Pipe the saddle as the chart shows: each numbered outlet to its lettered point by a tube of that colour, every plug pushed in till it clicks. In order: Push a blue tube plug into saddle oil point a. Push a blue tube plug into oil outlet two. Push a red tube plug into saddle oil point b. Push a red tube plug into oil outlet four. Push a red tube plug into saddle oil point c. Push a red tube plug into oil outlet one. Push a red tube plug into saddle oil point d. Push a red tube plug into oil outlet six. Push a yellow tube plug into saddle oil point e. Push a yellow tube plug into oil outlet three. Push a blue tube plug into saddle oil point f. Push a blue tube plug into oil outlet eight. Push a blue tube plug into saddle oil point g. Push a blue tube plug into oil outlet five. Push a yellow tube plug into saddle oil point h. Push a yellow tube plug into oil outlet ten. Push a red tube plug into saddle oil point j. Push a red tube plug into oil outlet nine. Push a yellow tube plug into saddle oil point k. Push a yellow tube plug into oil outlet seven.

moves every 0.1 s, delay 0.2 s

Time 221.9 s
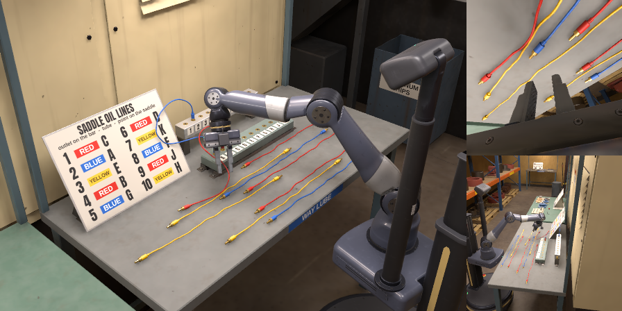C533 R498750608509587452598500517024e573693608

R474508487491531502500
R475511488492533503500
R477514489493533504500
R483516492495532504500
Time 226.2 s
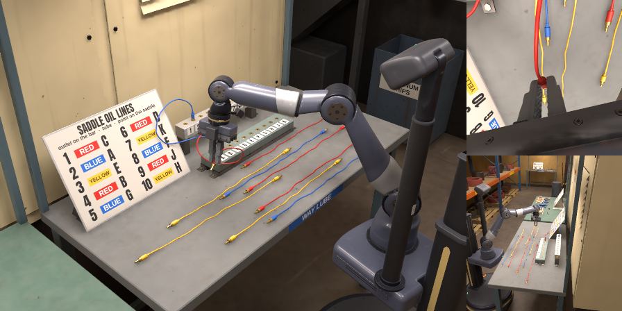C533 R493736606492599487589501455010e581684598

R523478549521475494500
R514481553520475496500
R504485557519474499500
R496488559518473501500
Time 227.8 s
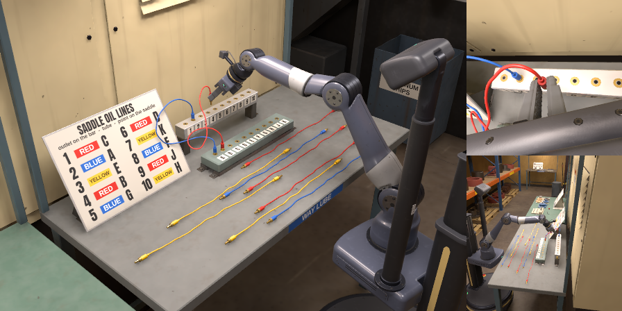C533 R484728694436573524535500594010e588688624

R498505502
hold
hold
hold
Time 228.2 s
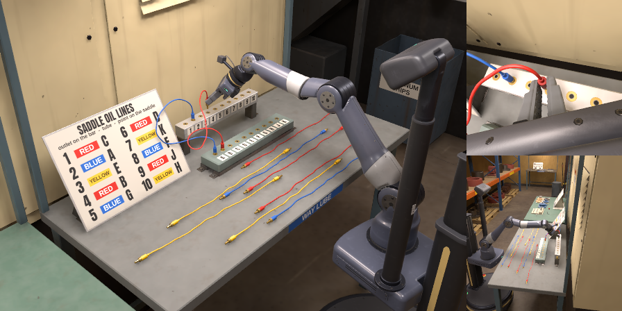C533 R482733697431570516522500598010e585694631

R502506500
R502512500
R501511500
R501508499
R501508499
R501511500499500499500
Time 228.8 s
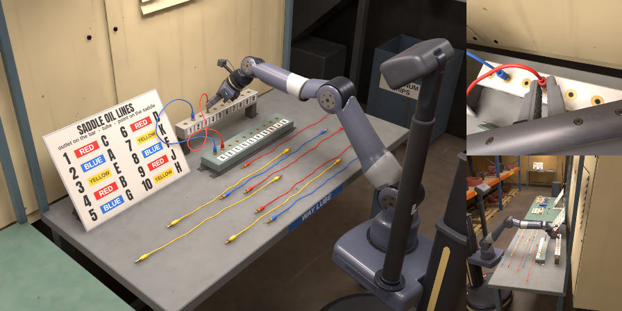C533 R482737697431570516522500598010e585694631

R501515500499499498500
R500518500499499497500
R500523500499500495500
R500527500498500494500
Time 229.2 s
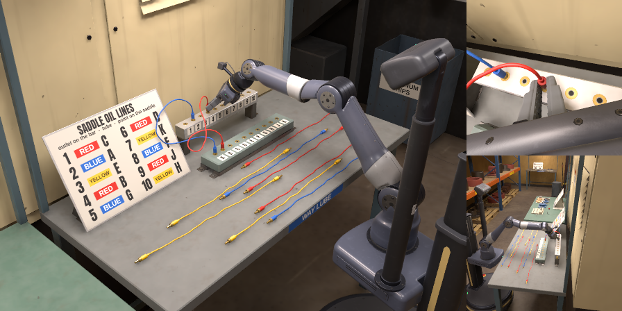C533 R482739697430570515521500598010e585694632

R500524500
R500523500
R500514500498500496500
R501505500498500498500
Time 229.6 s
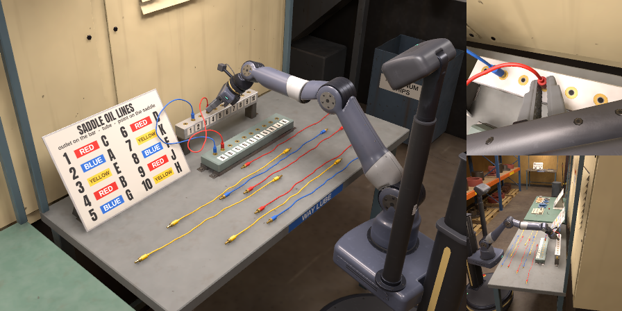C533 R482741697431570516521499598010e585694632

R501500500499500499500
R501497500
R501496500
hold
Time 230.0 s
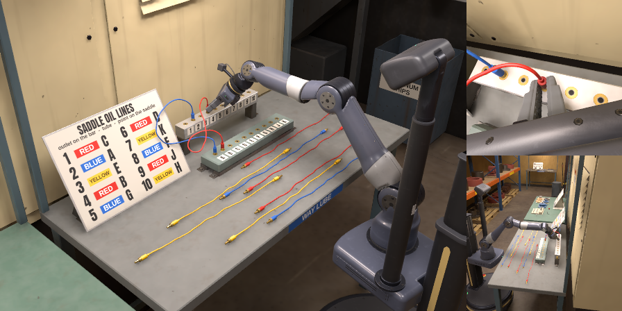C533 R482741697431571515521500598010e585694632

R501496500500500501500
hold
hold
R501497500500500501510
R502497500500500501509
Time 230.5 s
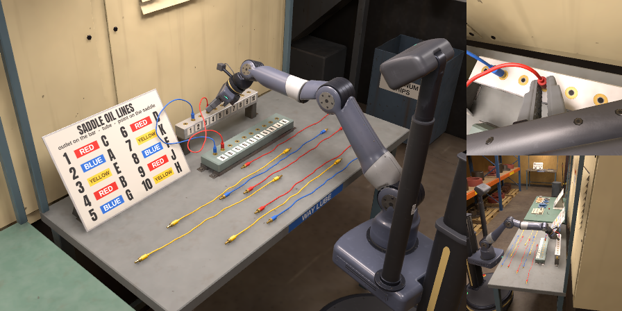C533 R482741697432572515521500598010e585695632

R505493499
R509489497
R515476495
R522467492500502499500
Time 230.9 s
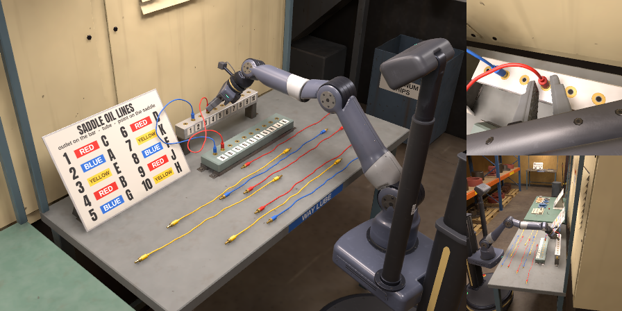C533 R483739697431571515521500598019e586694632

R527464486498509494500
R529467479496516488505
R529475471493522483500
R529483465491526481500
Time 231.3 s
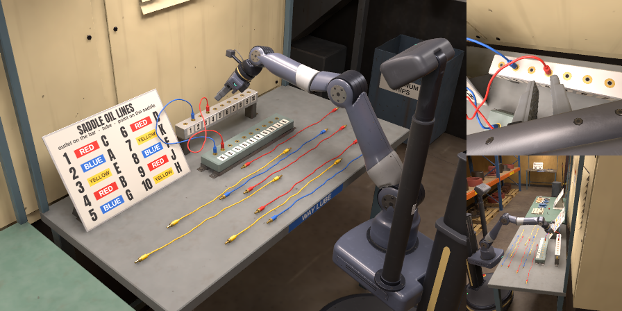C533 R492725692437575519530501595019e592686626

R527493460489529481500
R525502458487529483500
R523509457484529484500
R522513456483529485500
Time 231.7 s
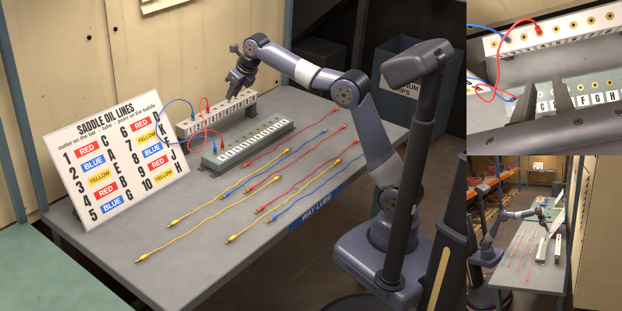C533 R504719677469591526565501576024e592681616

R520518457481529487500
R519520458480529490500
R519523461479528492500
R518525461478528494500
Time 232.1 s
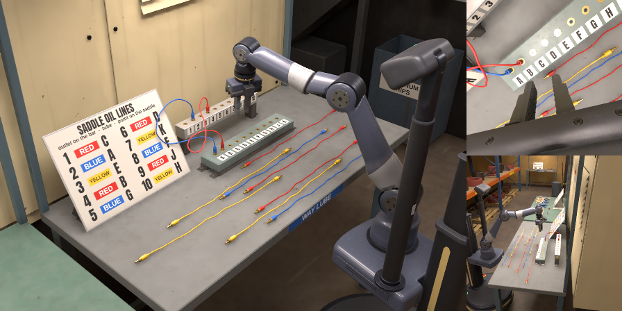C533 R513725659495600508591501541024e589683613

R517526463478529497500
R517528465478529499500
R515529467478528502500
R514531468478528504500
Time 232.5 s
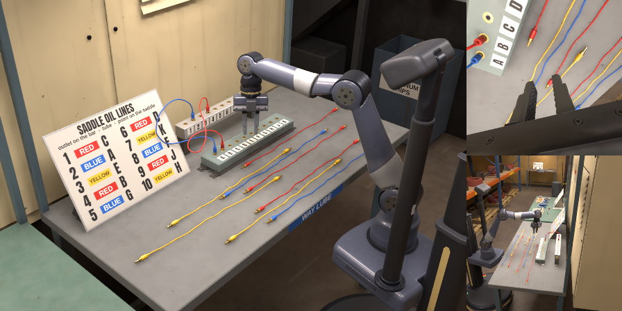C533 R520737642499597477600500498024e592680612

R512531470479528507500
R510533472481528509500
R506531479484526509500
R503528485486523509500
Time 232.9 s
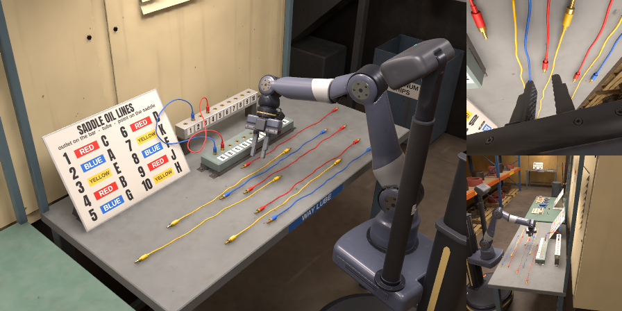C533 R526751628476584451590500457024e603675610

R501520492491514506500
R500513496496506503500
hold
hold
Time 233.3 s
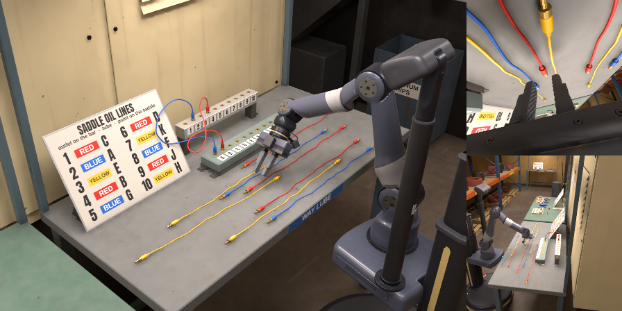C533 R526762623453571447574499433024e608673609

R501499500
hold
R499501498500500500493
R491508491
R484514484
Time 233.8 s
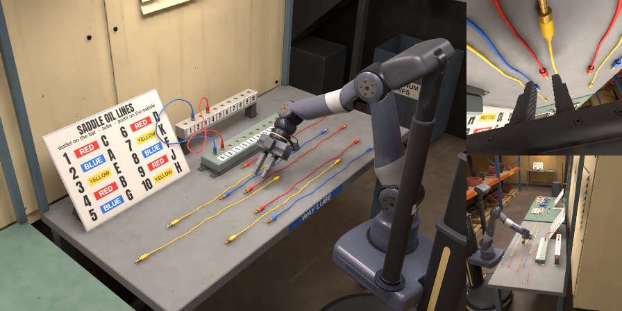C533 R526763622453571447574500433024e608673609

R485514484
R489510488
R494506493
R496503497
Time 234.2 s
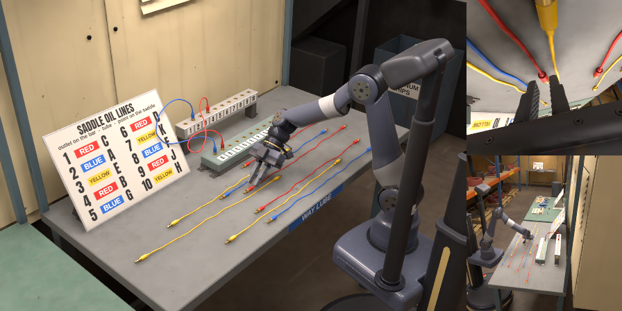C533 R520768617453571447574499433017e603674609

R498501500
R499500501
R500502501
R500505501
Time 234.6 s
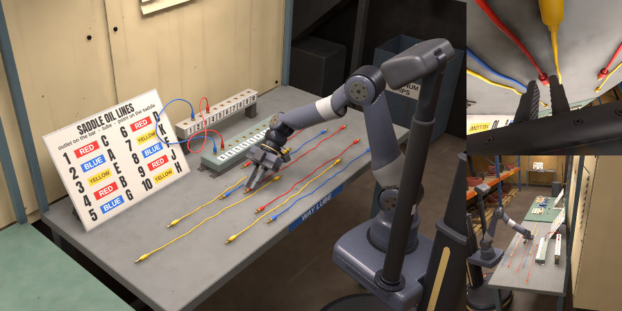C533 R518770615453571447574499433017e601675610

R501504500
hold
R501501500500500500482
hold
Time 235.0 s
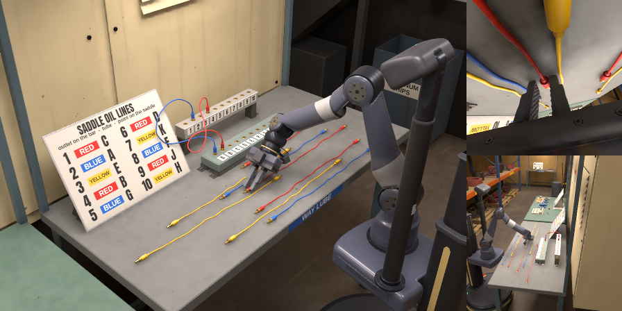C533 R518771616453571447574500433017e600676610

R502501499500500500500
hold
hold
hold
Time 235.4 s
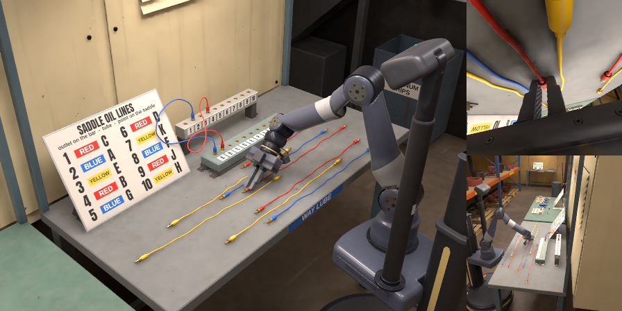C533 R518771616452570448574500433010e600676610

R502495499
R501487500501499499500
R500476503505495496500
R499468506509491492500
R498466512516485488500
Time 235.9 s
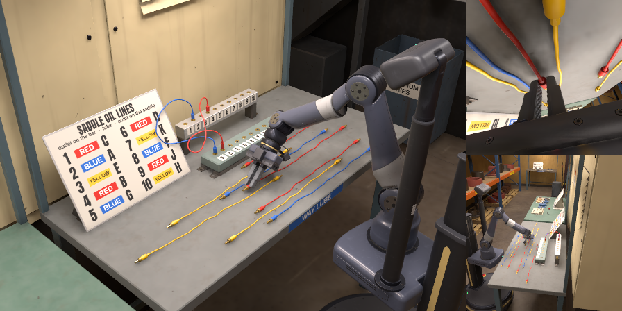C533 R518767616454572448575500434010e601675609

R496467519522481486500
R495471526525480486500
R494474530526480488500
R494477533527479490500
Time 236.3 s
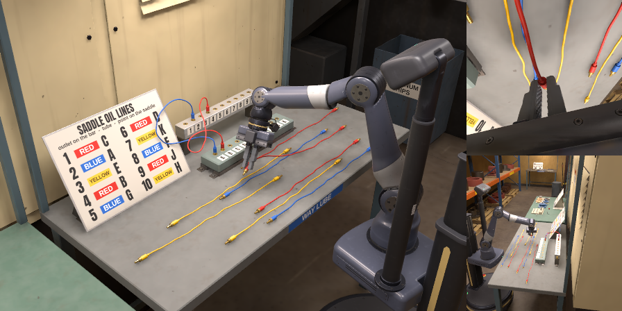C533 R516753622480591463588501453010e601675606

R494481535528479492500
R493484537529479494500
R492486538529479496500
R491489539529479499500
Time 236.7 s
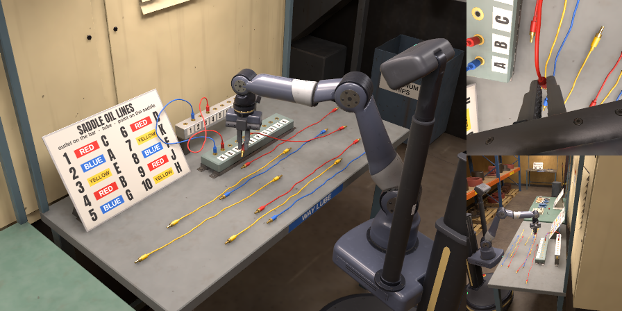C533 R513743637500600500599501483010e592678605

R490494540529479501500
R488502539529479504500
R486511536528479506500
R488517527524482506500
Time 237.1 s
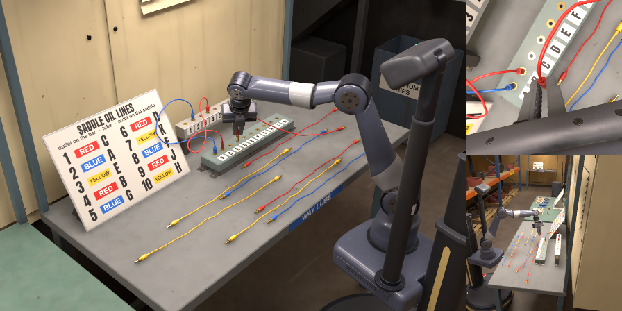C533 R508740654494590542599500514010e591678602

R491521517518486506500
R494519508510491504500
R498512503
R500506501
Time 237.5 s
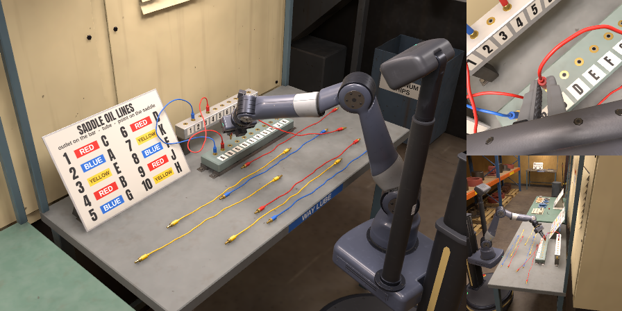C533 R502747665474572565593500537010e594677601

hold
R502501500
hold
hold
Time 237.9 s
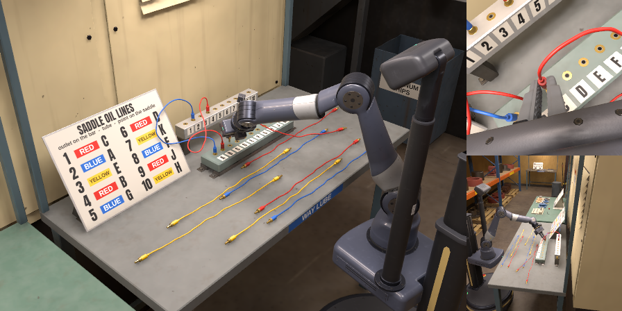C533 R502749665473571565592500538010e593677602

hold
R502505501
R502511501
R501511501
R501508501
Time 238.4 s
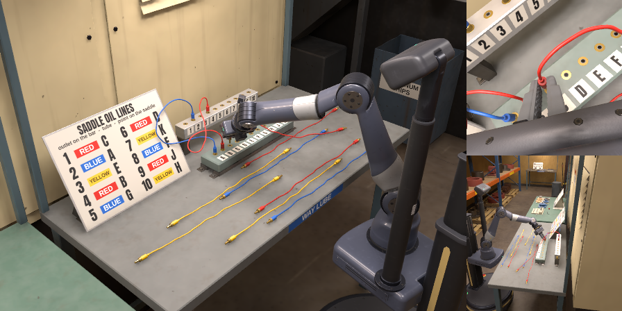C533 R502751666473571565592500538010e593677602

R502508500
R501511500
R501515500499500499500
R501518501497500499500
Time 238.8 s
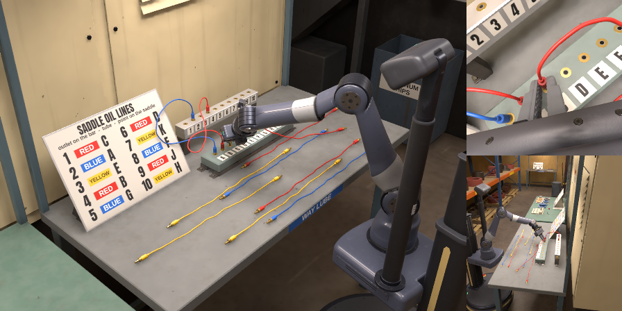C533 R502754666473570566592500538010e591678602

R501523501495500498500
R501527501
R501524501495500497500
R501522501495500497500
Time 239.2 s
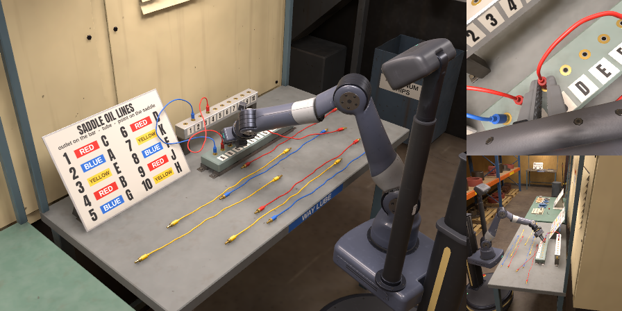C533 R502757666472571565592501538010e590679603

R501513501497500498500
R501504500499500499500
R501499500
R501496500
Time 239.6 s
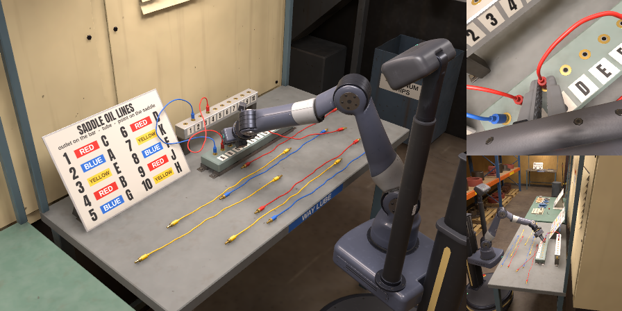C533 R502757666472570566592500539010e590679603

R501496500500500500500
hold
hold
R501496500501500501510
R501496499501500501509
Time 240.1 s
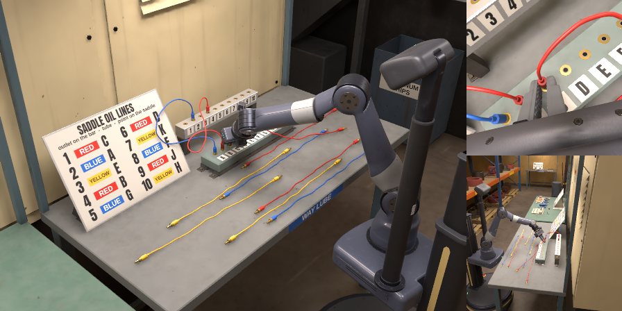C533 R502757666473571565592500539010e591679603

R504496495500500500500
R507491490499500499500
R517482484496499498500
R528477481491498496500
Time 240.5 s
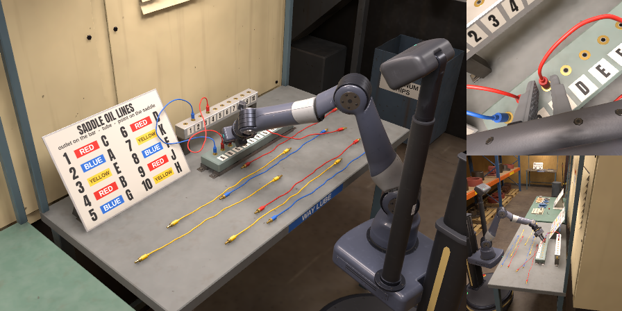C533 R502755665473571565592500539019e591678602

R540480487482495492500
R548487495475492488505
R550493503473490486500
R550498508474488485500
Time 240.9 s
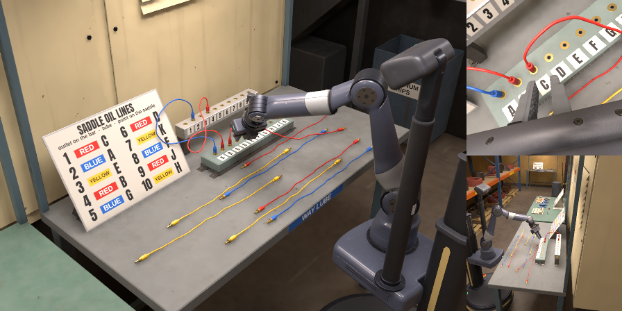C533 R514747658476581553591499542019e603672599

R551501513475486485500
R551503516477484485500
R550504519479483484500
R549504521482482483500
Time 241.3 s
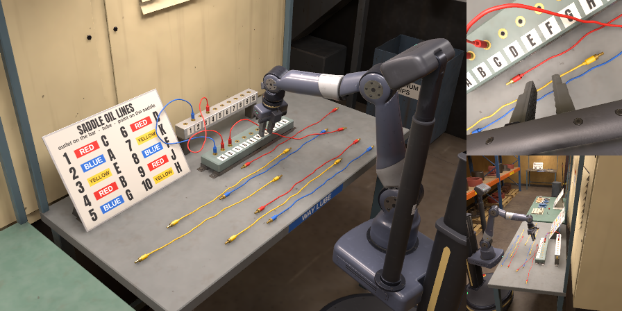C533 R535745662490598515581499558024e609671605

R547505523485480482500
R547505525486478482500
R546505528489476482500
R545505530491475483500
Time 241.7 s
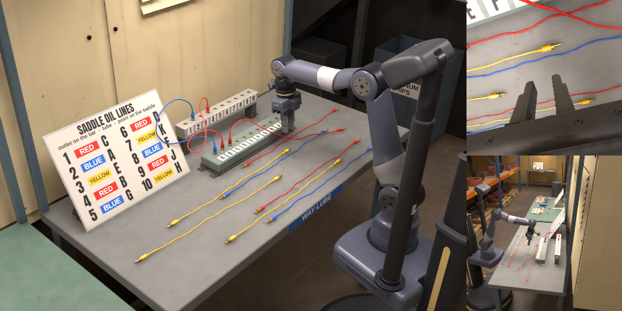C533 R556747670514598489562500578024e606676617

R544505532494473483500
R542505534496472484500
R540506535498470485500
R539509536500468486500
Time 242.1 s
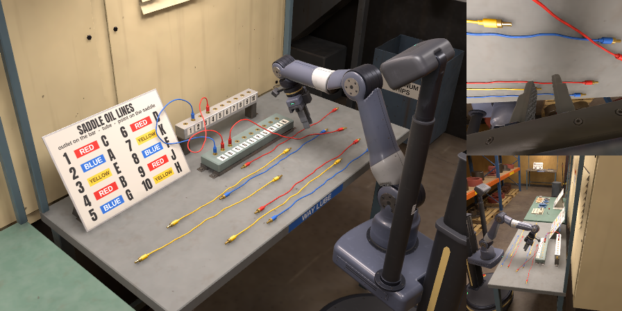C533 R575749683544589487529500596024e602681627

R538511535502466488500
R536515533502466490500
R530519527503467491500
R521521520504470494500
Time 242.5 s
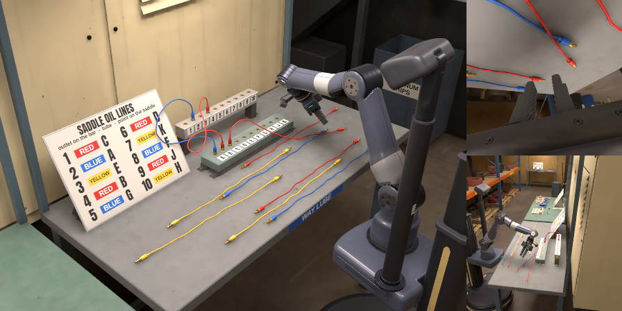C533 R592753699561578511482500598024e604681628

R512518511503479497500
R506513505501490498500
R502507502
R501502500500499500500
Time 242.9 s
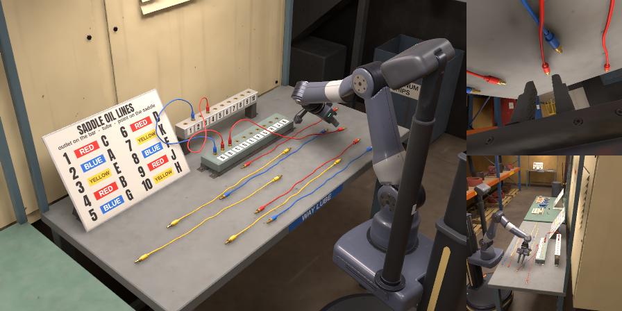C533 R601761708558571539444500583024e609678624

hold
hold
R509507508500506500500
R517515514500511500500
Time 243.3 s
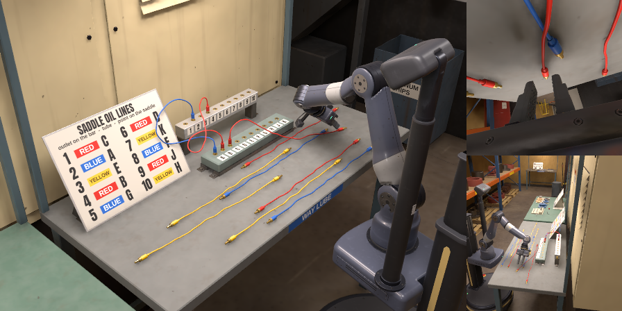C533 R602763708557571541441500581024e609678624

R518516513500509500500
R514511508
R510508505
R505507502
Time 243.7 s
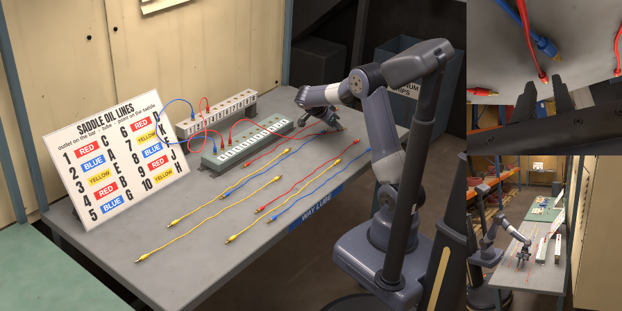C533 R607768713562571535451500587024e608681631

R502504500
R501502499
R501502499
hold
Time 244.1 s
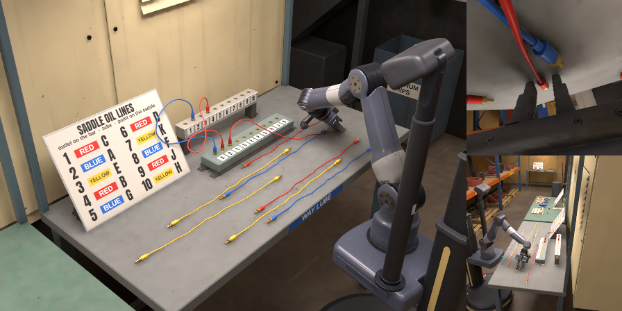C533 R609771714562571535451500587024e608682633

R501502499500500500475
hold
R501502500
hold
hold
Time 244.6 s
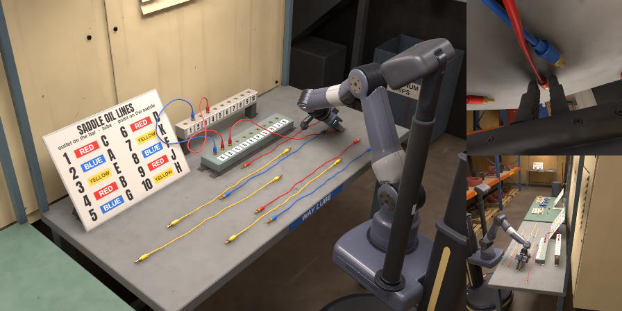C533 R609771714562570535451500587011e608682633

hold
R501493500
R499482500499500502500
R489467497497503506500
R478457493495506510500
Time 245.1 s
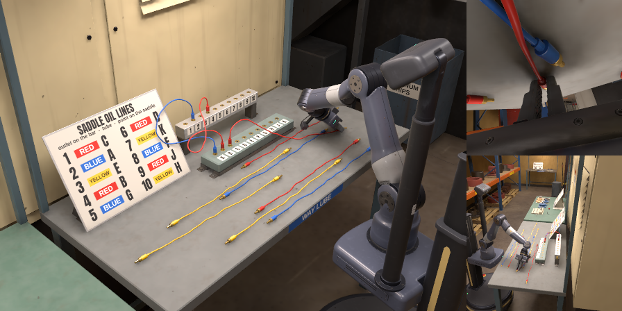C533 R609770714562570535451500587010e608682632

R466456490492509517500
R457462488490512522500
R451466486491513523500
R447470485492514524500
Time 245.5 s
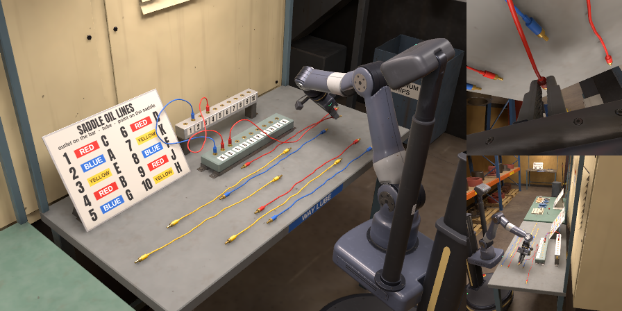C533 R600754712552582524459499591010e610679628

R446474484494514524500
R445477484495514522500
R444478484496515522500
R444479484497515521500
